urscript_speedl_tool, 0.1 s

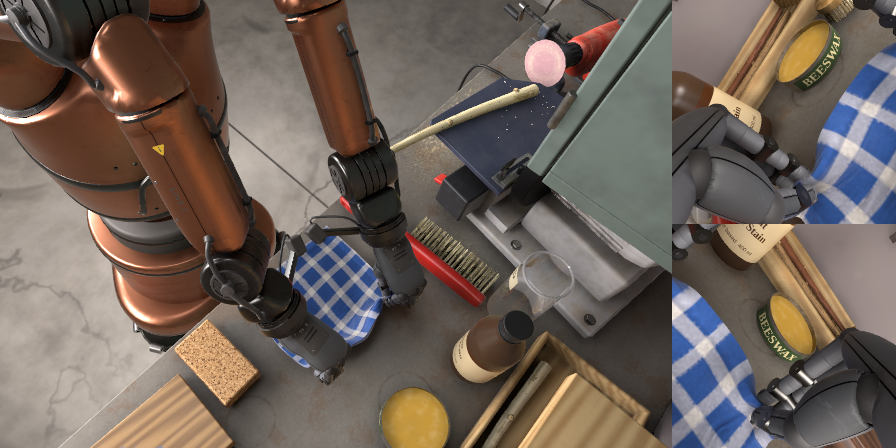R 32 704 167, 10 99 -7, 81 -13 -57, 0, tips 13 27 104, 18 39 104, 3 37 105, -11 38 102. L 126 708 257, 6 99 -9, -56 11 82, 1, tips 13 -25 104, 17 -39 104, 3 -39 105, -11 -38 102. Camera 1630, 5 88 47, 100 -6 0

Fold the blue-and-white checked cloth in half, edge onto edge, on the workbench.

speedl(in_tool([0.000, 0.000, 0.000, 0.00, 0.00, 0.00]), a=5) # right
rq_move(255) # right
set_thumb([0.000, 0.000, 0.000]) # right
set_index([0.000, 0.000, 0.000]) # right
set_middle([0.000, 0.000, 0.000]) # right
set_ring([0.000, 0.000, 0.000]) # right
speedl(in_tool([0.002, -0.002, -0.004, 0.04, 0.03, 0.00]), a=5) # left
rq_move(255) # left
set_thumb([0.000, 0.000, 0.000]) # left
set_index([0.000, 0.000, 0.000]) # left
set_middle([0.000, 0.000, 0.000]) # left
set_ring([0.000, 0.000, 0.000]) # left
